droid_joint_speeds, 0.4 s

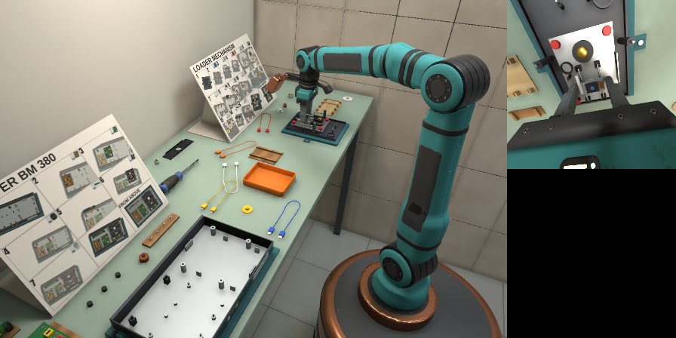R joints 6 -1 108 0 74 -32, 632 -59 897, -1 0 -100, -44 90 0, 50. Base. Camera -303 898 1613, 64 -49 -59, -60 -80 0

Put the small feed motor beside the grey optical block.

[-0.09, 0.00, -0.10, 0.00, 0.11, 0.22, 0.55, 0.000, 0.000, 0.000]
